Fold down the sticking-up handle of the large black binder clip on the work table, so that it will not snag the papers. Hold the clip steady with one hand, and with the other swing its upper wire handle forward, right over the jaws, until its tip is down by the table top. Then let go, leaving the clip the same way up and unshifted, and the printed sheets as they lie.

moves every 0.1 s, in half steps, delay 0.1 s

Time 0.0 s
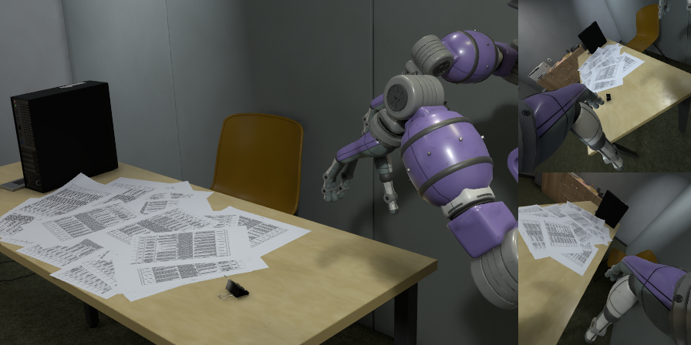C518 R564608631500600500430500572096t515488623i521606624m504606625r487607622e647572649 L536605529500600500570500428096t515512623i521394624m504394625r487393622e579610467

hold
Lm500502500
R500500500 Li498500500m500519499r500511501
Li496500500m500544485r500542494
Li495500500m502555462r502563467
Lm502541456r503551448
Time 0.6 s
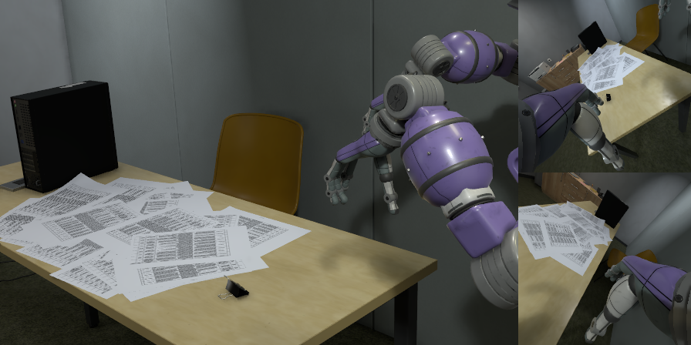C518 R564608631500600500430500572096t515488623i521606624m504606625r487607622e647572649 L536605529500600500570500428080t515512623i517394624m504439609r488437614e579610467

Li498500500m502518469r503524456
Lr501504478
Lm500501494r500501493
Li500501500m500500495r500499496
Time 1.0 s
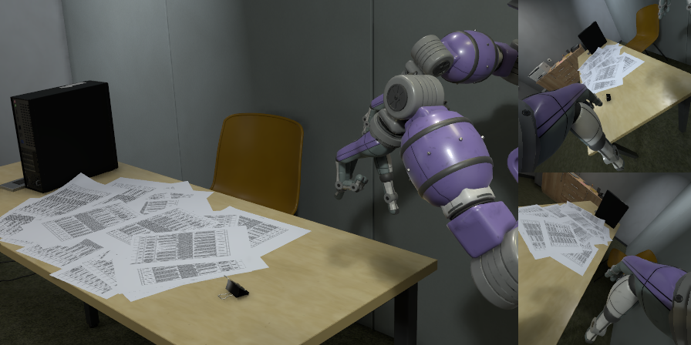C518 R564608631500600500430500572096t515488623i521606624m504606625r487607622e647572649 L536605529500600500570500428072t515512623i516395624m506457579r490461570e579610467

L493506506499500502500t500494501i500506501r500499497
L483518517497502503500t500489501i500511501
L466534534493506508500t500488501i500514501
L450550554491508512500t500489500i500507500
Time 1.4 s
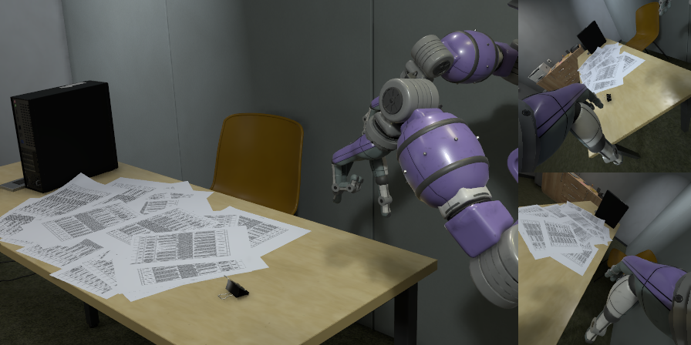C518 R564608631500600500430500572096t515488623i521606624m504606625r487607622e647572649 L533608532498600498569500427059t515504624i516404625m506456574r490460566e578609467

L442560564491508514500t500494500i500505500
L439562567490508515500t500495500i500506500
L437562564492508516500t500498500i500502500
L437564566492508516500
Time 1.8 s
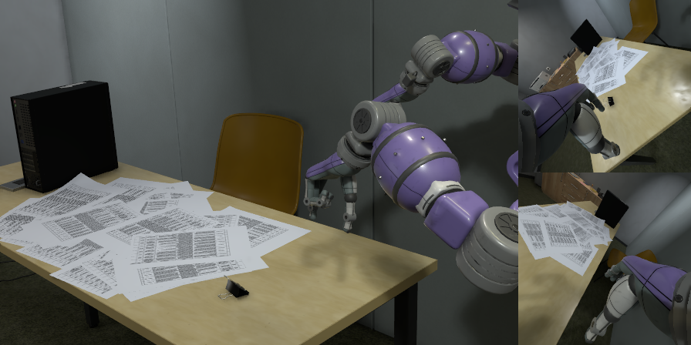C518 R564608631500600500430500572096t515488623i521606624m504606625r487607622e647572649 L520620545488599491564501423046t515495624i516413625m506456574r490460566e574604470

L437564566490508515500
L439560565490508515500
L439560565492508516500
L437562566492508516500
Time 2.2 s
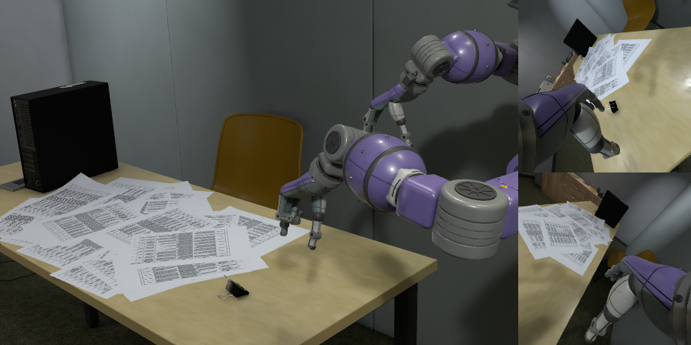C518 R564608631500600500430500572096t515488623i521606624m504606625r487607622e647572649 L506634559477596484559501419046t515495624i516412625m506456574r490460566e565596479

L436562568490510515500e455476575
L437562566490510515500e458486583
L437564566490508515500
L437560566492508516500
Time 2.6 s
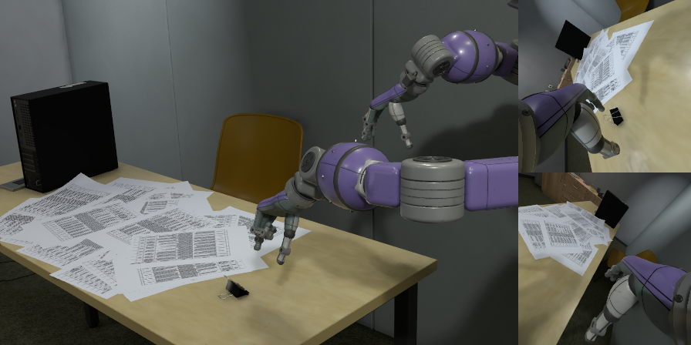C518 R564608631500600500430500572096t515488623i521606624m504606625r487607622e647572649 L491647573466591478554500416046t515495624i516412625m506456574r490460566e556590495

L449550556492508514500
L463536542494506511500
L478520524
hold
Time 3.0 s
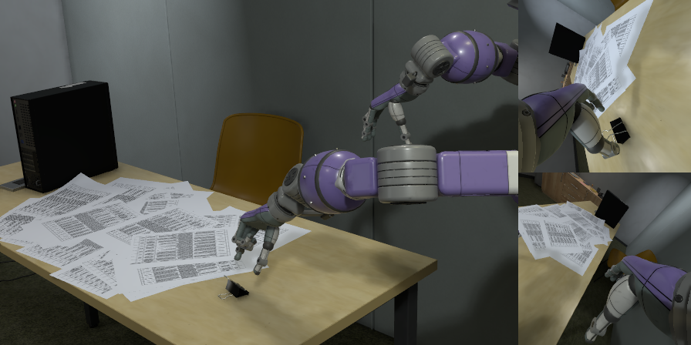C518 R564608631500600500430500572096t515488623i521606624m504606625r487607622e647572649 L481657584457587475550499413046t515495624i516412625m506456574r490460566e550590515

hold
L500502500t500499500i500502500
L496508499t500498500i500503500
L491514495501502503500t500493500i500508500m500500499r500500498
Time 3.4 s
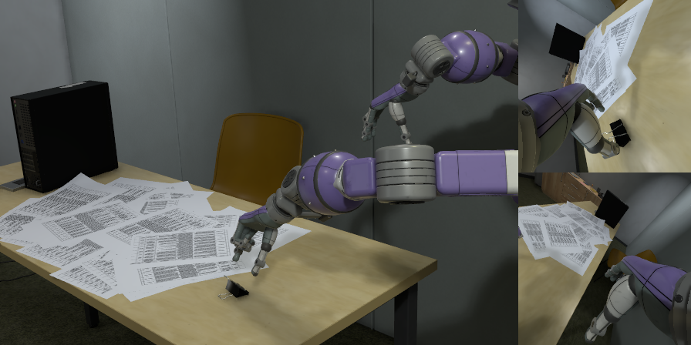C518 R564608631500600500430500572096t515488623i521606624m504606625r487607622e647572649 L481658584457587475550500413045t515495624i516413625m506456574r490460566e550590515

L486522492t500499500i500502500m501500500r500500499
L482528491t500499500m500500501r500500501
L484532492m500500501r500500501
L484530492500502500500
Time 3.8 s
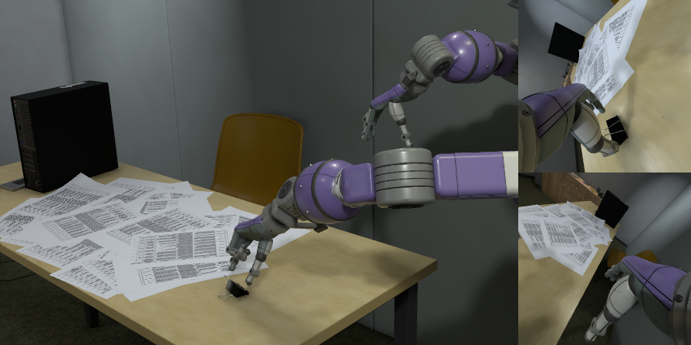C518 R564608631500600500430500572096t515488623i521606624m504606625r487607622e647572649 L477664582456586476549501413040t515492624i516416625m506456575r490460566e550593516

L486528492
L488522493
L491516495
L494510498
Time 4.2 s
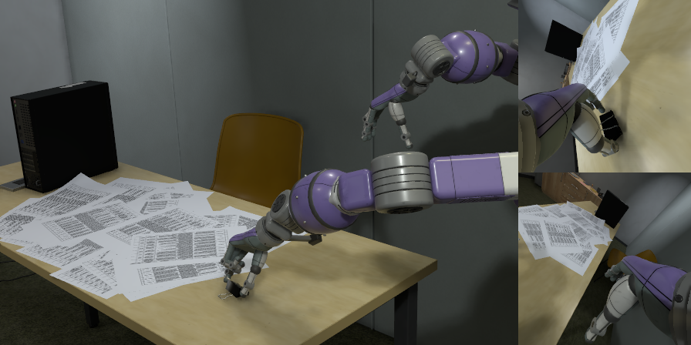C518 R564608631500600500430500572096t515488623i521606624m504606625r487607622e647572649 L475668580456586476548500412040t515491624i516415625m506456575r490460566e549595518

L498504499
hold
Lt500497500i500503500
Lt500491500i500509500
Lt500488500i500512500
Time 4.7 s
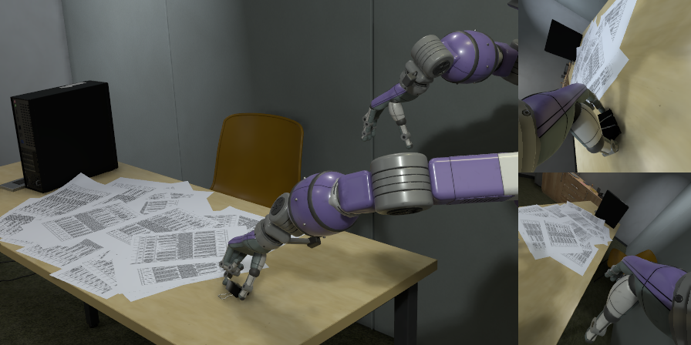C518 R564608631500600500430500572096t515488623i521606624m504606625r487607622e647572649 L474669580456586476548501412038t515490624i516417625m506456575r490460566e549595518

Lt500489500i500511500
Lt500492500i499504500
Lt500501500i500501500
Lt501498499i501505499m500500498r500500499
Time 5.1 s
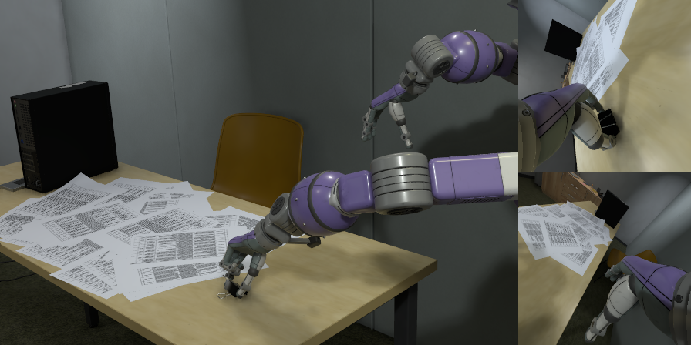C518 R564608631500600500430500572096t515488623i521606624m504606625r487607622e647572649 L474669580456586476548501412026t515482625i515425625m506456575r490460566e549595518

Lt501493498i501511498m500500497r500500497
Lt501490498i501511498m500500497
Lt500488498i500511498m500500497r500500497
Lm500500497r500500497
Lm500500497
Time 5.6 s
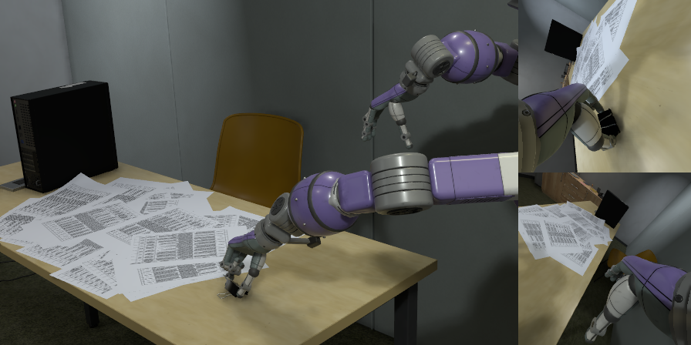C518 R564608631500600500430500572096t515488623i521606624m504606625r487607622e647572649 L474669580456586476548501412024t515481624i515428625m506456571r490460563e549595518

Li502510499m500500497r500500497
hold
L502498501m500500497r500499497
L504496500
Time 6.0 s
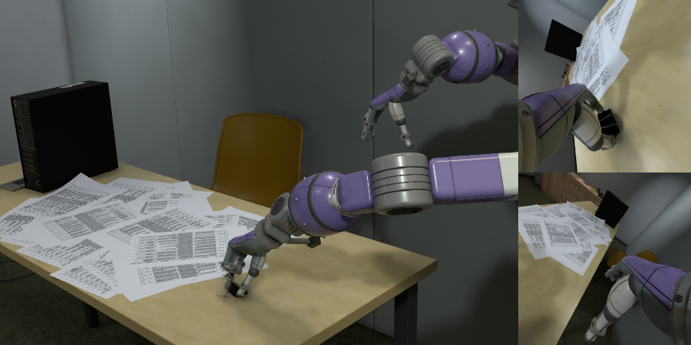C518 R564608631500600500430500572096t515488623i521606624m504606625r487607622e647572649 L474669580456586476548501412024t515481624i515428625m506456567r490460560e549595518

L514492503m500500497r500499498
L526488505
L542486507m500499498r500499499
L558488511
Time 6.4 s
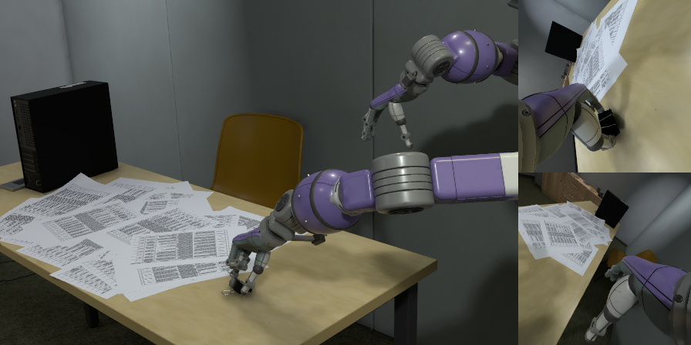C518 R564608631500600500430500572096t515488623i521606624m504606625r487607622e647572649 L479667581456586476548501412024t515481624i516428625m506456564r490458557e550594515

L573490515
L584494517r500499499e505500474
L592496518e505508476
L595498519e502504488
